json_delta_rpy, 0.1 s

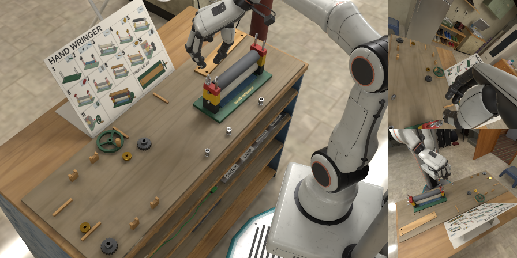R 487 -198 271, 5 2 -100, 87 50 5, 23, tips 21 44 176, 34 89 178, 9 89 178, -14 57 93, -31 56 83. Camera 212 754 1172, 20 -59 -78, -94 -33 1

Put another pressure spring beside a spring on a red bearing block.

{"arm": {"position": {"x": -2.9, "y": 13.2, "z": -12.3}, "rotation": {"roll": -0.5, "pitch": 0.4, "yaw": 3.3}, "little": {"little_x": 0.7, "little_y": -1.0, "little_z": 1.1}}}
